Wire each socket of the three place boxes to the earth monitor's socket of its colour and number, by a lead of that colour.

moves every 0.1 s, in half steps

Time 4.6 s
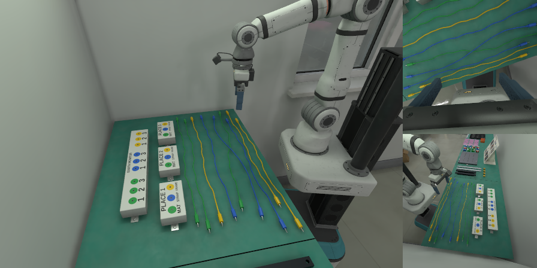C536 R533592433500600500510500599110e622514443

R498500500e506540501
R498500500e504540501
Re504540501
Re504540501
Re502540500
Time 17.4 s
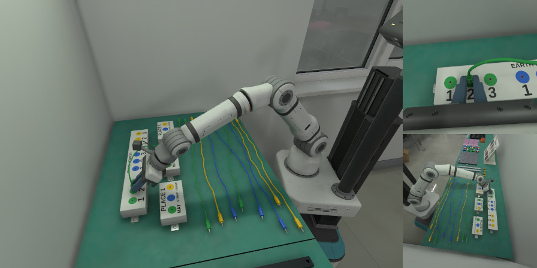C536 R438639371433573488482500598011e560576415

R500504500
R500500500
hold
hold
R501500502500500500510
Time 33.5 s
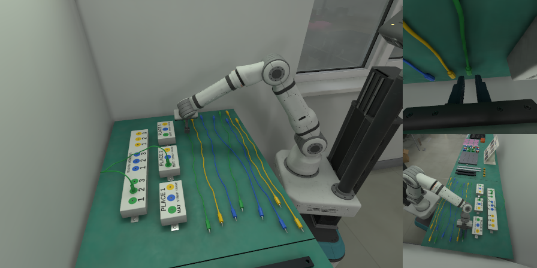C536 R475647494488567573401501483020e565567446

R502518500
R502520500
R500514500
R500508500
R500506500
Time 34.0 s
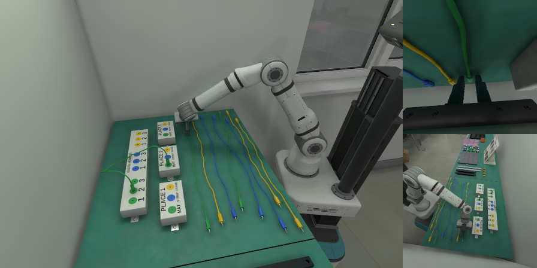C536 R475650494488567573401501483020e564568446

hold
hold
R500500500502500500480
hold
hold
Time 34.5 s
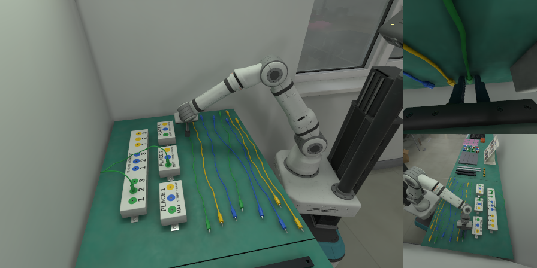C536 R475651494488566574401501483013e563568446

hold
hold
hold
R500484498
R500464494
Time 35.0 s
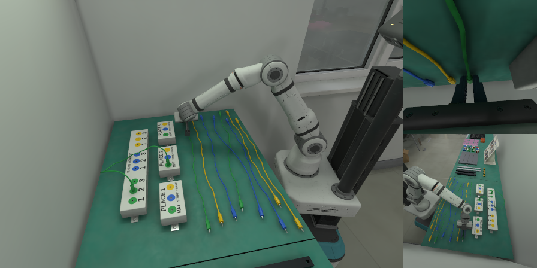C536 R475649493488566574401501483011e564568446

R495436478495502503500
R487414462490508508500
R483406446483514512500
R479414435478520515500
R478422424477522517500
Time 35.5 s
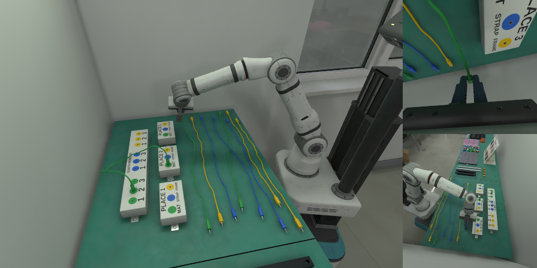C536 R472626480489575565401489496011e568565443

R477432418477522517500
R476440414475522516500
R475448409475522516500
R476456407475520518500
R477462403475520518500
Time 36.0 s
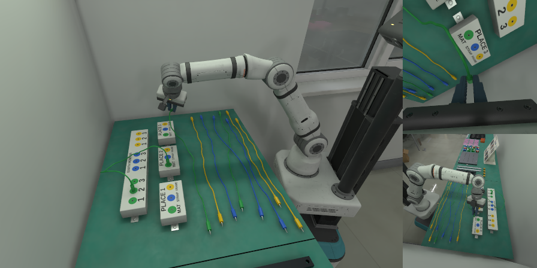C536 R465612455487587548405475520011e565567437

R477466403475522516500
R475474401475522516500
R475480401475522518500
R477482402475522518500
R477486402475520516500
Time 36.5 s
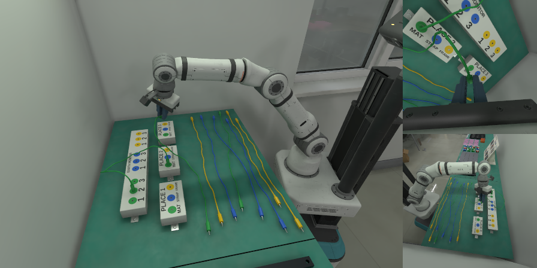C536 R459605428481593531417468545011e558573430

R477488402475520516500
R477492402475522518500
R478496400475522518500
R478498400475520518500
R479502402475520516500
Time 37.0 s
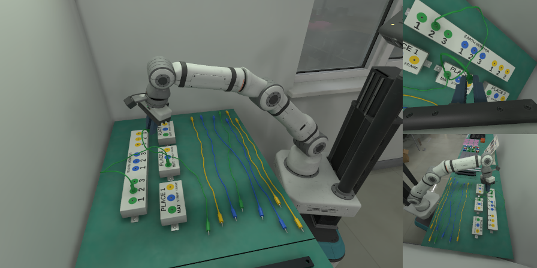C536 R452604401469594514434468568011e553580421

R479506404475520516500
R477510403475520518500
R476516405475522518500
R476524407475522518500
R475534411475520518500
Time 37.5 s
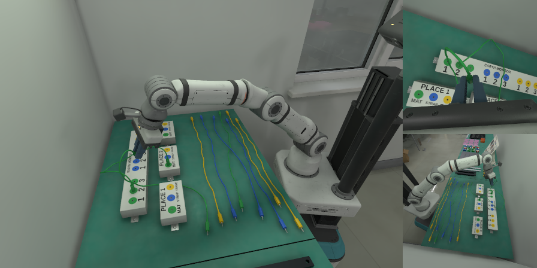C536 R446609375455590500454477586011e552584412

R475546418475520518500
R475564434475520518500
R478576449475520518500
R484572473475522518500
R492564490477520517500
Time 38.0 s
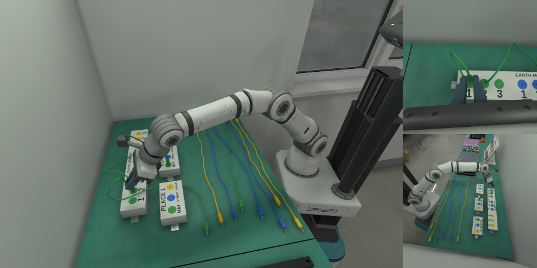C536 R440627361440580491476493597011e556582409

R500544502483514512500
R503526503487510509500
R501512502493506504500
R502504500
hold
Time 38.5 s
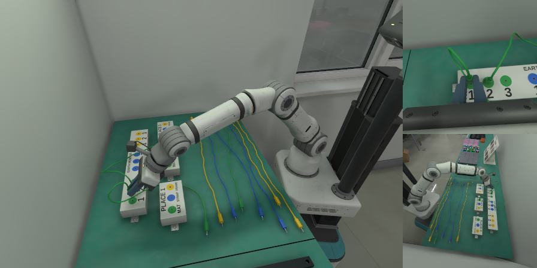C536 R440632361435575489482499598011e560578410

hold
R500506500
R502516500
R502522500
R500522500
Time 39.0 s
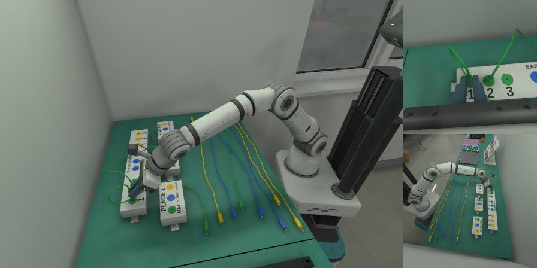C536 R440635361435575489482499598011e559578410

R500528500
R500530500
R502530500
R502532500
R500534500
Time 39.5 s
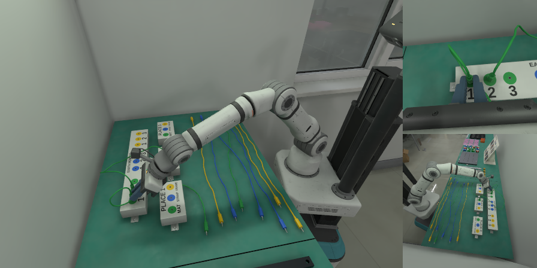C536 R440638361433573488482500598011e559578410

R500530500
R500520500
R500512500
R500506500
R500500500
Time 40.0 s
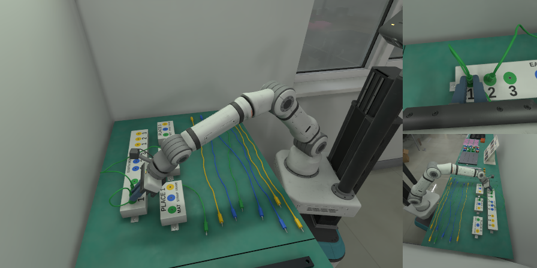C536 R440638361434575489482499598011e559579410

hold
hold
R502508500
R502518500
R502528500
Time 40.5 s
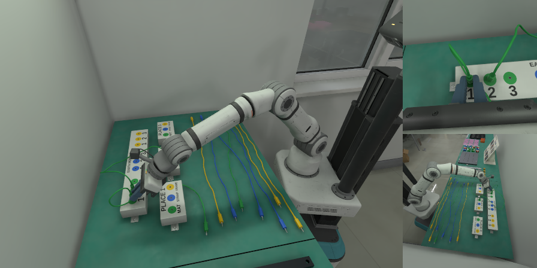C536 R440638361433574489482499598011e559579410

R502538500
R502540500
R500538500
R500522500
R500508500
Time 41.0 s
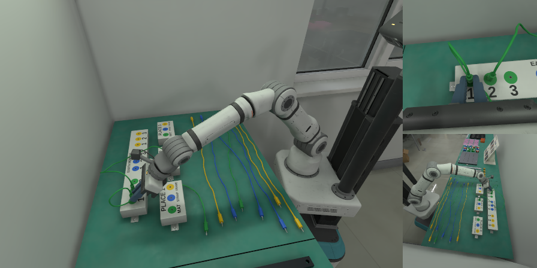C536 R440639361434574489482499598011e559578410

R500500500
R500496500
hold
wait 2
R500498500500500502510
R500498500500500502506
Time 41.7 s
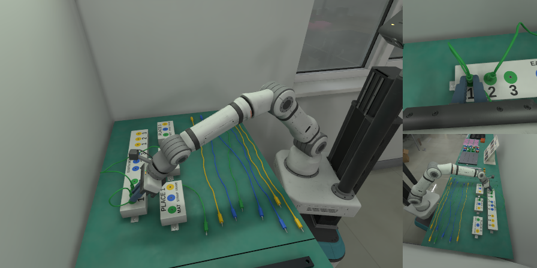C536 R440639361435575489482499598011e559579410

hold
hold
R500498500
R496482499
R492466500
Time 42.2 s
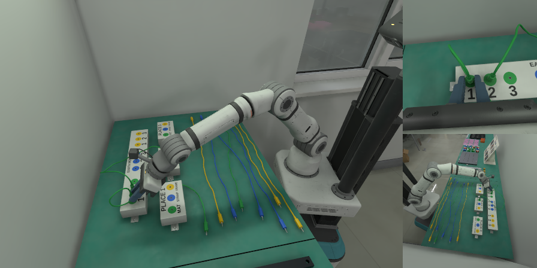C536 R440637361435575489482499598017e559579410

R490466500
R490476498
R494486499
hold
hold
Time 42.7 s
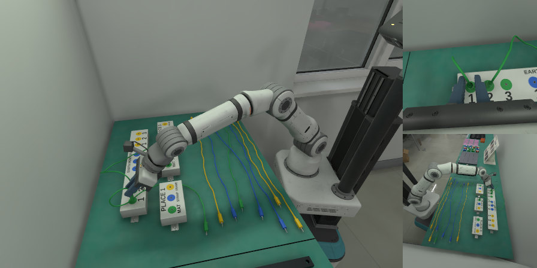C536 R438632361435575489482499598017e558580410

R500500500500500500483
R500500500
hold
hold
hold
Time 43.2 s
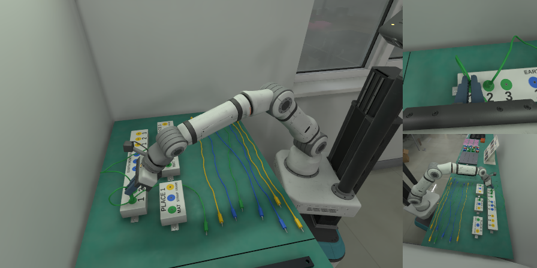C536 R438632361435575489482499598004e558580410

hold
R500504500
R500516500
R500532500
R500546500
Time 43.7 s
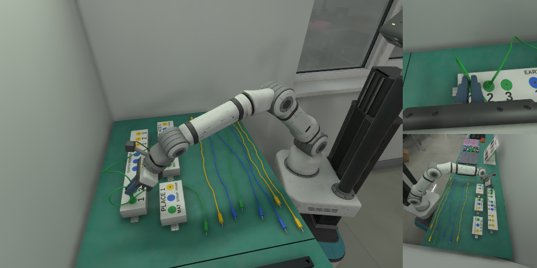C536 R438632361433573488482500598004e558579410

R500558500
R498560500
R500550502
R501522502
R501500502
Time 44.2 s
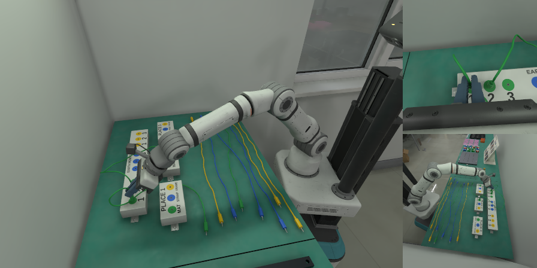C536 R438634361433573488482500598006e558579410

R501494502
hold
hold
R502492500500500500511
hold
hold
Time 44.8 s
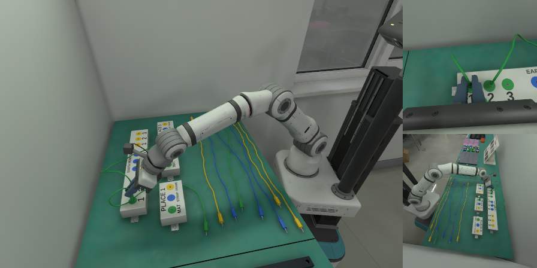C536 R438633361435575489482500598012e558580410

R502498500
hold
R500500500
R500498500
hold
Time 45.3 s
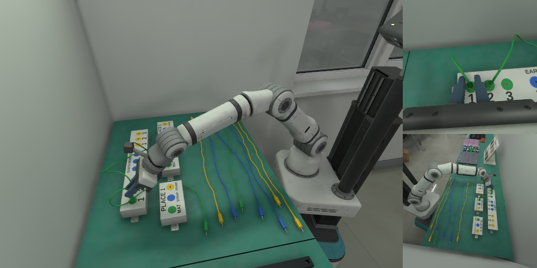C536 R438633361435575489482499598017e558580410

hold
R500500500500500500483
hold
hold
hold
hold
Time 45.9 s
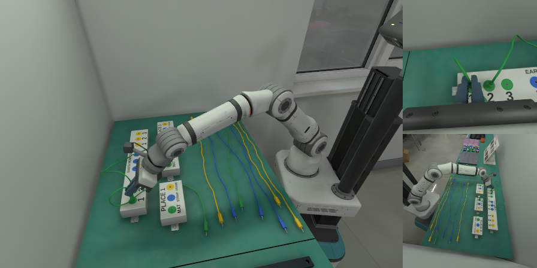C536 R438633361435575489482499598005e558580410

hold
hold
hold
R502498500500500500512
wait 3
R500500500
hold
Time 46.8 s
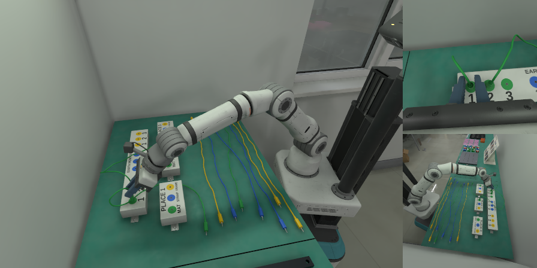C536 R438632361435575489482499598017e558580410

R502504500
R504510501
R508516502
R508516502
R508516502
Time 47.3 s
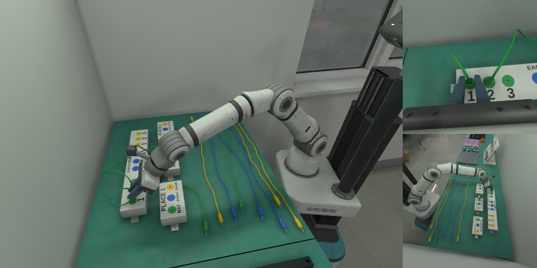C536 R439636361435575489482499598017e559579410

R508516502
R506512501
R504506501
hold
hold
R500498500500500500483
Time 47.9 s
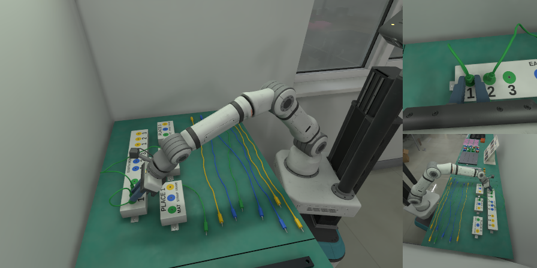C536 R440638361435575489482499598017e559578410

hold
hold
R500500500
hold
R500492500
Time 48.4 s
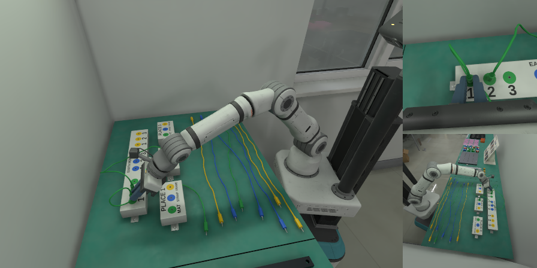C536 R440638361435575489482499598011e559578410

R500486500
R500478502
R500472502
hold
hold
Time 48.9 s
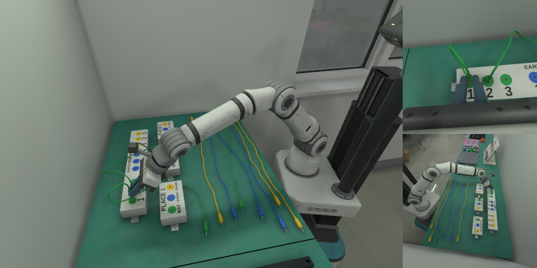C536 R440634361435575489482500598011e560578410

hold
hold
R500500498
R499502498
R491502502
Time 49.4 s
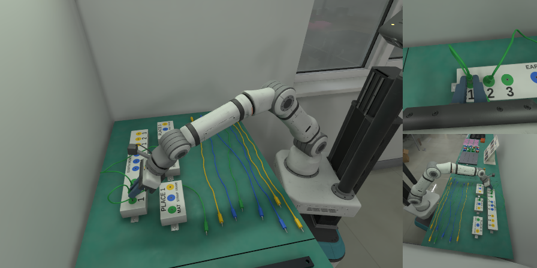C536 R440635361435575489482499598011e559578410

R484502504
R478502507
R473498508
R475500508
R480500505
